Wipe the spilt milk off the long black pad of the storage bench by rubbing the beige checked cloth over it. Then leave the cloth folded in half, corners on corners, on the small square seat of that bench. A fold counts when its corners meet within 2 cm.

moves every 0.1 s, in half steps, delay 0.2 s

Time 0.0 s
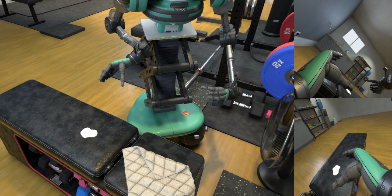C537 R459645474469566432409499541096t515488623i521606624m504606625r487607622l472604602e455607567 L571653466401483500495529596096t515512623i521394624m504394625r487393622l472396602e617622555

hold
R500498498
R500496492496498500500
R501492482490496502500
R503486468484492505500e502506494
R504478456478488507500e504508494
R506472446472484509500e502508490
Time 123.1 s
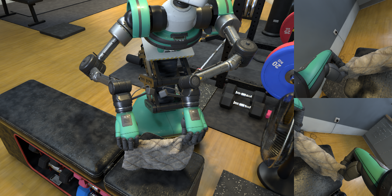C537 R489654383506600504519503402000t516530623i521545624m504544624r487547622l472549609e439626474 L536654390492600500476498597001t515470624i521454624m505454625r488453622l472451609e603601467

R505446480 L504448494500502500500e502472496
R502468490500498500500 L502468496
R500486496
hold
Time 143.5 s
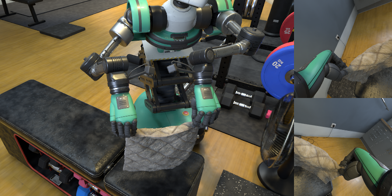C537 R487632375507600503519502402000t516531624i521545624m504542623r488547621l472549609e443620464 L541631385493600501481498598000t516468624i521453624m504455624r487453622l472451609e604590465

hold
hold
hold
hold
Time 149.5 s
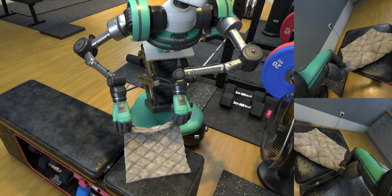C537 R479678425507600504518503402000t516531624i521545624m504542623r488547621l472549609e422623516 L532676435493600502482497598000t516467624i521453625m504455624r487453622l472451609e615614474

hold
R501500484 L501500484
R503500464 L505500464e496490494
R504500444 L506500444e494486492
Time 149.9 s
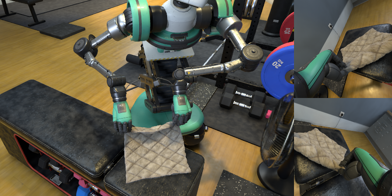C537 R480678425507600504518503402000t516531624i521545624m504542623r488547621l472549609e422623515 L532676435493600502482497598000t516467624i521453625m504455624r487453622l472451609e615614474

R505500432500502500500 L507500432e490488492
R507500426 L507500424e488492492
R507504426 L507504426498500502500e484494493
R507510430 L509510430e482498493
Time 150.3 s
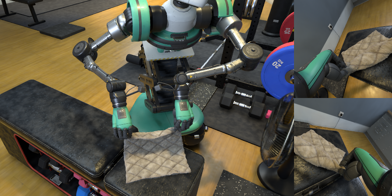C537 R481678410506600505518503402000t516531624i521545624m504542623r488547621l472549609e425626502 L534677420493600502482497598000t516467624i521453625m504455624r487453622l472451609e613611472

R507514434498500500500 L509516434e480500495
R508522440 L510524438
R508528442 L510528442
R510532446 L510534448
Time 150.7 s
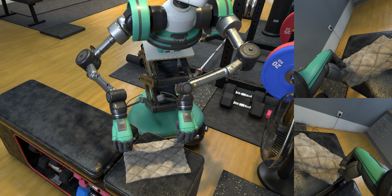C537 R482681398506600504518503402000t516531624i521545624m504542623r488547621l472549609e432631491 L536680407493600502482497598000t516467624i521453625m504455624r487453622l472451609e608611471

R510534450 L508536452
R508534458 L508536458
R505534466 L507536468
R503534476 L503534478
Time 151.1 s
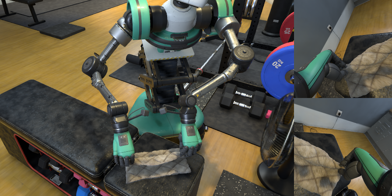C537 R484689385506600505518503402000t516531624i521545624m504542623r488547621l472549609e441635483 L538688395493600502482497598000t516467624i521453625m504455624r487453622l472451609e601614471

R501534484 L501536486e474524509
R502534492 L502534492e478526511
R502530496 L502530496e482524511
R500516498 L500516498
